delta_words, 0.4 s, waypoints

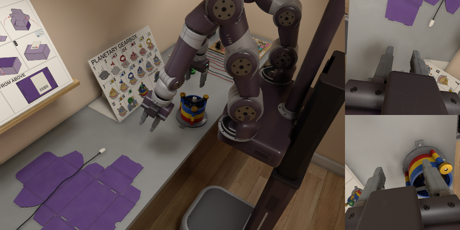R 165 814 1138, 1 100 -1, 77 -2 -63, 70. L -31 744 762, -31 95 4, -87 -30 40, 34. Base. Camera 948, 5 67 74, 100 -7 0

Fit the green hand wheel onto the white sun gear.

R right 7 down 41 away 144 tipaway 1 ccw 15 L right 0 tipaway 0 B500500500
